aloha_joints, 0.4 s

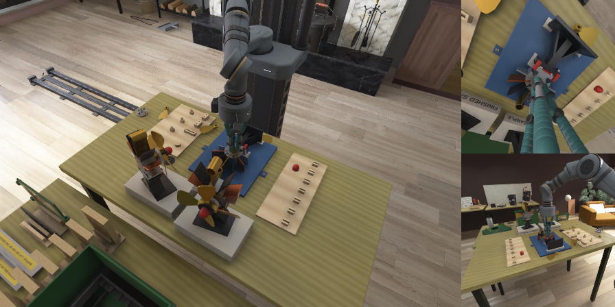R joints 10 -41 44 75 -20 72 113, 599 199 75, 1 0 -100, -98 21 -1, 12. Torso joints 710. Base. Camera 1177 529 745, -59 -35 -73, -52 85 1
[0.176, -0.707, 0.767, 1.304, -0.348, 1.255, 1.965, 0.10, 0.710, 0.000, 0.000, 0.000]

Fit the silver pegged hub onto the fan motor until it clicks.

[0.228, -0.669, 0.640, 1.348, -0.388, 1.372, 1.856, 0.13, 0.710, 0.000, 0.000, 0.000]
